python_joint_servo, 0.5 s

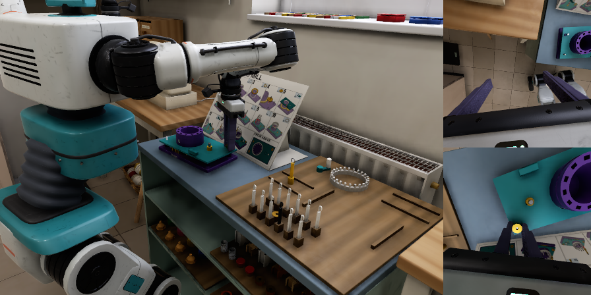R joints 96 30 -111 93 -86 71 -86, 483 -143 779, 0 0 -100, 54 84 0, 23. L joints -22 128 32 108 125 -83 34, 399 324 1007, 0 0 -100, 0 -100 0, 128. Torso joints 286. Base. Camera -358 -750 1236, 73 55 -41, 61 -79 1
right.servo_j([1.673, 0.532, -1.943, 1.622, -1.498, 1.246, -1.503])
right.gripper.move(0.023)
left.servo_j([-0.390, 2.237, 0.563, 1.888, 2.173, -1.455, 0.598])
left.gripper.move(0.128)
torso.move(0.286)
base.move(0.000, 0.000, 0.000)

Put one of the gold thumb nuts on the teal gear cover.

right.servo_j([1.686, 0.524, -1.965, 1.619, -1.483, 1.233, -0.391])
right.gripper.move(0.009)
left.servo_j([-0.391, 2.237, 0.562, 1.889, 2.173, -1.454, 0.598])
